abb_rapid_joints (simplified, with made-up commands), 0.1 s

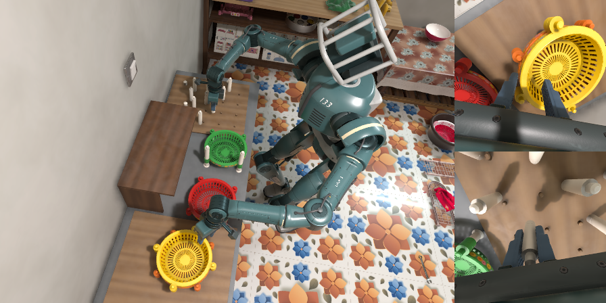R joints 67 61 -79 105 77 -84 65, 433 -303 89, -1 -1 -100, -37 -93 1, 19. L joints 80 42 -83 65 -107 78 -40, 618 341 132, 21 10 -97, 88 41 23, 40. Torso joints 341. Base. Camera 714 675 1219, -20 -52 -83, -96 25 8
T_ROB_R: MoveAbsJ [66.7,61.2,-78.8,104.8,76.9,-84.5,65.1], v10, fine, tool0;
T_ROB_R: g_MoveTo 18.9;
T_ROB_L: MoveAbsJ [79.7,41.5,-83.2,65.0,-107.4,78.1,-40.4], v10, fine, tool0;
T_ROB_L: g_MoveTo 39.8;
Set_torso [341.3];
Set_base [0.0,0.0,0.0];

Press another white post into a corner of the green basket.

T_ROB_R: MoveAbsJ [68.7,58.7,-79.9,112.8,77.1,-87.3,75.3], v400, fine, tool0;
T_ROB_R: g_MoveTo 0.0;
T_ROB_L: MoveAbsJ [79.6,41.5,-83.2,65.0,-107.4,77.9,-40.4], v10, fine, tool0;
Set_torso [342.4];
Set_base [0.1,0.1,0.0];
